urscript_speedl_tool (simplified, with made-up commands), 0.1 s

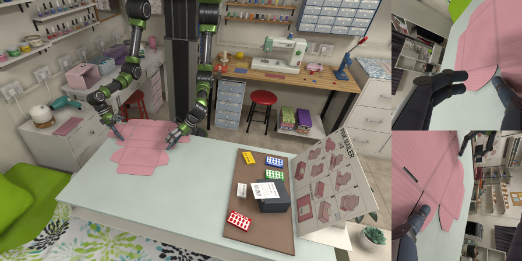R -393 778 936, 72 34 -60, 26 -94 -22, 126, tips 0 -55 150, 12 104 128, -12 104 128. L -132 771 843, -70 32 -64, -1 89 46, 44, tips 0 69 145, 12 8 133, -12 8 133. Base. Camera 1156, 1 63 78, 100 -2 0

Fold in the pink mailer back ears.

right: speedl(in_tool([0.000, 0.000, 0.000, 0.00, 0.00, 0.00]), a=5)
right: rq_move(0)
right: set_thumb([0.000, 0.006, -0.011])
right: set_index([0.000, 0.000, 0.000])
right: set_middle([0.000, 0.000, 0.000])
left: speedl(in_tool([0.003, -0.001, -0.004, 0.00, 0.00, 0.00]), a=5)
left: rq_move(163)
left: set_thumb([0.000, -0.006, 0.011])
left: set_index([0.000, 0.000, 0.000])
left: set_middle([0.000, 0.000, 0.000])
set_base([0.000, 0.000, 0.00])
